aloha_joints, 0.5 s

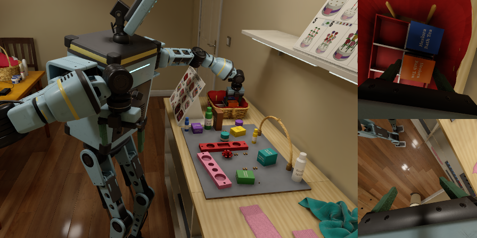R joints 97 81 -62 132 -75 107 -47, 297 -364 1140, 0 0 -100, 99 17 0, 110. L joints 91 71 -113 46 96 -66 -80, 354 764 879, -14 21 -97, 84 54 0, 79. Torso joints 499. Base. Camera 746 -923 1576, -38 81 -44, 90 44 3
[1.586, 1.235, -1.967, 0.798, 1.674, -1.152, -1.398, 0.72, 1.693, 1.422, -1.086, 2.299, -1.307, 1.872, -0.823, 1.00, 0.499, 0.000, 0.000, 0.000]

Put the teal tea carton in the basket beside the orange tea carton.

[1.742, 1.321, -1.927, 0.960, 1.544, -1.299, -1.325, 0.77, 1.693, 1.422, -1.087, 2.299, -1.307, 1.871, -0.824, 1.00, 0.499, 0.000, 0.000, 0.000]
